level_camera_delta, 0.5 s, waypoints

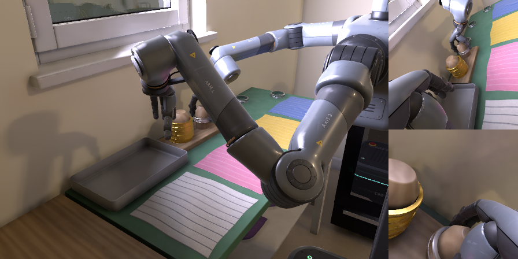R 18 490 1154, -1 100 2, -74 -2 67, 66, tips 17 5 124, 27 87 125, 6 88 125, -14 43 56. L -76 339 747, 0 100 1, 5 1 -100, 96, tips 17 13 122, 29 -106 123, 6 -107 125, -18 -107 121. Base. Camera 1344, -1 43 90, 100 3 0

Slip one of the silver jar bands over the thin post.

R500500500500500500504t500498500i500502500m500503500r500500500 L500500500 B500500500
